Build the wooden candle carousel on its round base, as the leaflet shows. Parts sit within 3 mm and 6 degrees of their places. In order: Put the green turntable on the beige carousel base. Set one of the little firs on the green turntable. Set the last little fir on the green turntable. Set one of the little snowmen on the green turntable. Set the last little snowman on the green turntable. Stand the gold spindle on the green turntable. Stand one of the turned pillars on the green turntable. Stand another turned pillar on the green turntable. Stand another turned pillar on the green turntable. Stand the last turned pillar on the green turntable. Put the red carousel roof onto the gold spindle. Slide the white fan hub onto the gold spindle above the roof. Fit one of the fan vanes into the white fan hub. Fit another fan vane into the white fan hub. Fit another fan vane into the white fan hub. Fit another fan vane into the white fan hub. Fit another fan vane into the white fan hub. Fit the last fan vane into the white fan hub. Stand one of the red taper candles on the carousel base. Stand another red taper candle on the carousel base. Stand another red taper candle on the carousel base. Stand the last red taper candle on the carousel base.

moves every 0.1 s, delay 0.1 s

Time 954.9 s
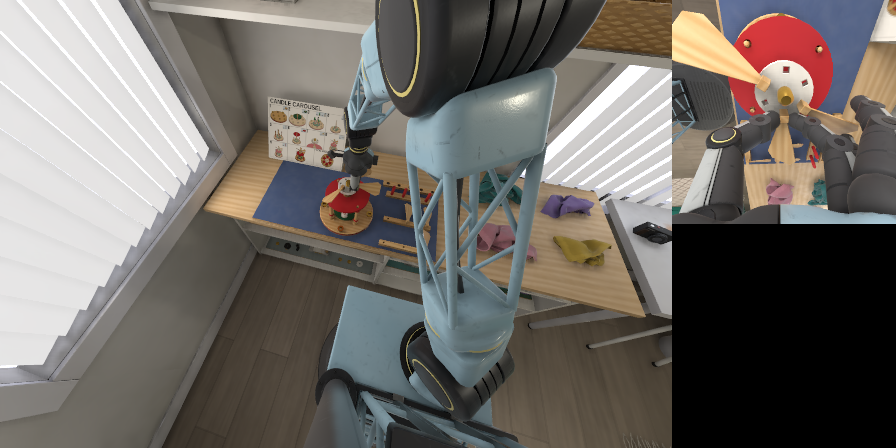C559 R520664396505600508525491597009t500483676i530595676m500515678r470595675e524516306

Rt500499500
R500499500t500499500m500500499
R500496500t500496500i500502499m500503500r500502499
R501491499t500494500i500512494m500506500r500512494
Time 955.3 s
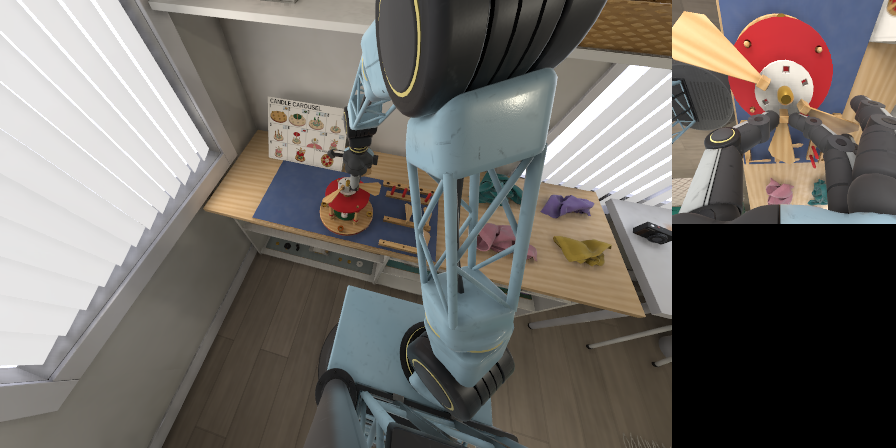C559 R520663396505600508525491597012t500481676i530595675m500516677r470596675e525516306

R503486498500498501500i500520489r500516491
R507484495500496501500t500497500i500517490r500520488
R519485488501490502500i500514490r500516489
R530489479501484503500i500511492r500512491
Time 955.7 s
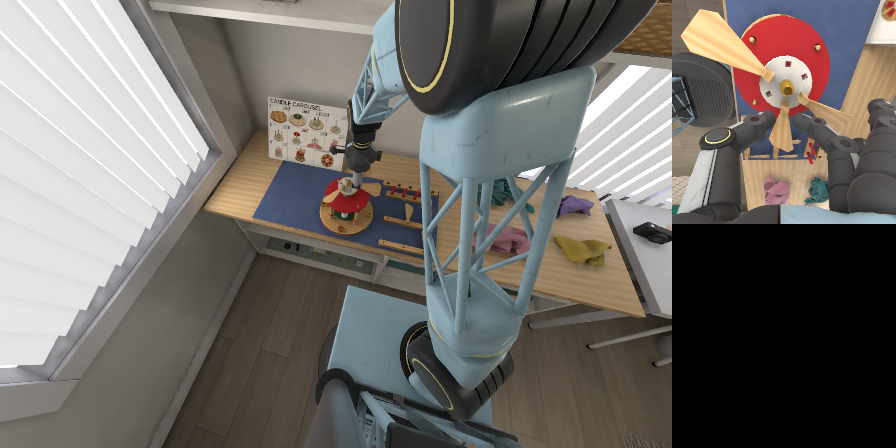C559 R524657393503600509517491598022t500476676i530615664m500522678r470617663e531512301

R539493473500479504500i500508493r500507494
R542497471499477504500i500505496
R542502472499476503500m500500501r500502498e528491485
R542506472499476502500i500504496e523494490
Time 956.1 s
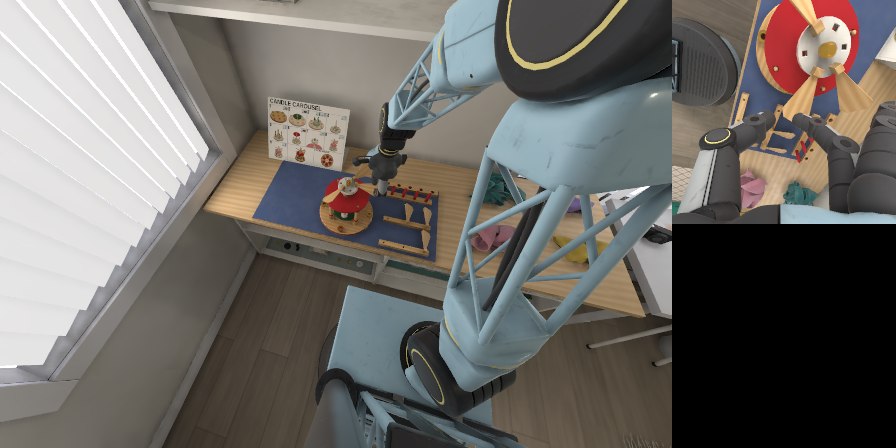C559 R541656381495599509484491598022t500476676i530622659m500522678r470624657e545506293

R542511472499475501500i500503497
R543517473499474501500r500501500
R543522473499474500500i500504497
R543526473500473499500
